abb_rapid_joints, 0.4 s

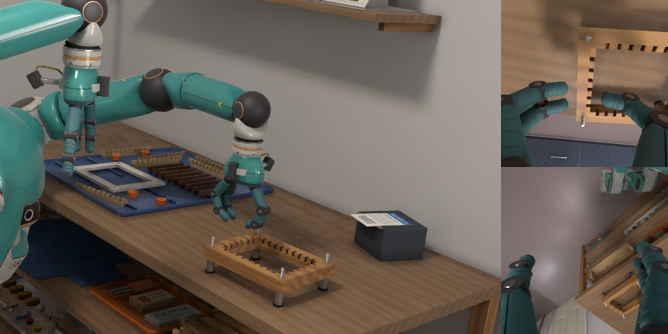R joints 67 143 2 108 -31 109 122, 292 -329 270, 0 0 -100, 0 100 0, 126, tips 0 -75 146, 12 74 147, -12 74 147. L joints 147 24 -96 51 -60 92 11, 581 -69 88, 0 0 -100, 71 -71 0, 38, tips 0 28 130, 12 -27 130, -12 -27 130. Torso joints 306. Base. Camera 496 -1645 637, 6 96 -26, 99 -3 11
T_ROB_R: MoveAbsJ [67.1,142.7,2.0,107.9,-31.4,108.5,121.7], vmax, fine, tool0;
T_ROB_R: g_MoveTo 126.1;
T_ROB_R: Set_thumb [0.0,-74.9,145.6];
T_ROB_R: Set_index [11.5,73.6,146.7];
T_ROB_R: Set_middle [-11.5,73.6,146.7];
T_ROB_L: MoveAbsJ [146.5,24.0,-95.7,50.7,-60.1,92.0,10.6], vmax, fine, tool0;
T_ROB_L: g_MoveTo 37.6;
T_ROB_L: Set_thumb [0.0,28.1,129.6];
T_ROB_L: Set_index [11.5,-26.5,130.5];
T_ROB_L: Set_middle [-11.5,-26.5,130.5];
Set_torso [306.3];
Set_base [0.0,0.0,0.0];

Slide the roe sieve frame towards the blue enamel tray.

T_ROB_L: MoveAbsJ [143.9,24.7,-96.4,55.2,-61.6,87.8,13.0], vmax, fine, tool0;
T_ROB_L: g_MoveTo 28.5;
T_ROB_L: Set_thumb [0.0,23.1,129.6];
T_ROB_L: Set_index [11.5,-21.5,130.5];
T_ROB_L: Set_middle [-11.5,-21.5,130.5];
Set_base [0.0,0.1,0.0];
